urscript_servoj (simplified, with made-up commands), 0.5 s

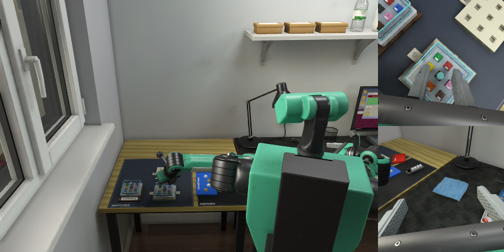R joints 29 34 -19 134 -117 64 -11, 516 -90 245, 51 80 -31, 86 -48 17, 110. L joints 65 -9 95 137 145 91 -70, 303 601 61, 33 43 -84, 79 -61 0, 34. Torso joints 517. Base. Camera -805 72 924, 86 31 -42, 33 -94 -1
right: servoj([0.5024, 0.5964, -0.3346, 2.3445, -2.0364, 1.1131, -0.1855])
right: rq_move(0)
left: servoj([1.1418, -0.1574, 1.6529, 2.3838, 2.5239, 1.5931, -1.2197])
left: rq_move(175)
set_torso([0.517])
set_base([0.000, 0.000, 0.0000])

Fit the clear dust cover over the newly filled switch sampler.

left: servoj([1.2960, -0.1012, 1.4353, 2.4874, 2.2362, 1.7376, -1.3043])
set_base([0.000, 0.000, -0.0002])
